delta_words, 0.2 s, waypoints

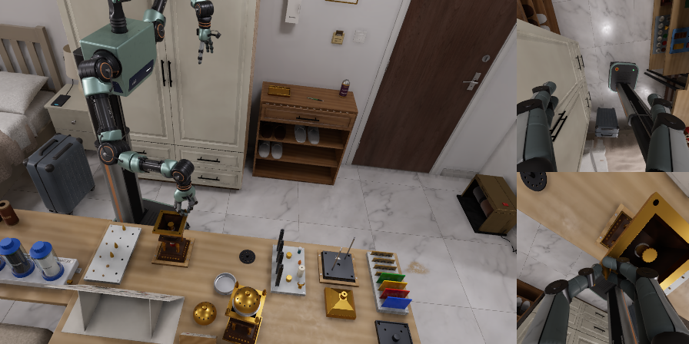R -205 1149 980, 1 100 -1, -83 1 -55, 0, tips 0 -9 144, 12 8 145, -12 9 146. L -209 797 1759, 0 100 0, -24 0 -97, 126, tips 0 75 145, 12 -74 147, -12 -74 147. Base. Camera 1377, 6 67 74, 100 -9 0

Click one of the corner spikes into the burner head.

R left 1 down 6 tipaway 1t500526484i500480490m500478489 L right 2 near 3 tipaway 0 B500500500
